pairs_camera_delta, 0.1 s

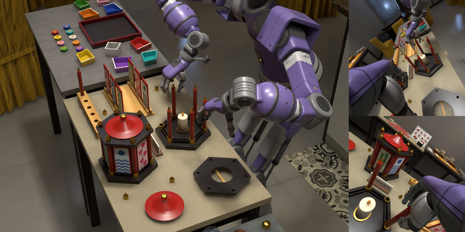R -3 -98 2002, -2 79 61, -92 23 -32, 28, tips 15 25 124, 24 69 126, 6 68 126, -10 40 65. L 143 32 1660, 2 79 61, 69 43 -58, 96, tips 15 12 123, 21 -106 124, 4 -106 125, -13 -107 122. Base. Camera 1270, -2 -79 -61

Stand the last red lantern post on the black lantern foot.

R: position x=-5 y=-28 z=-19 grip=+1 thumb thumb_x=+0 thumb_y=+0 thumb_z=+0 index index_x=+0 index_y=+0 index_z=+0 middle middle_x=+0 middle_y=+0 middle_z=+0 ring ring_x=+0 ring_y=+0 ring_z=+1 | L: position x=+0 y=+0 z=+0 | base forward=+0 left=+0 turn_left=+0.0
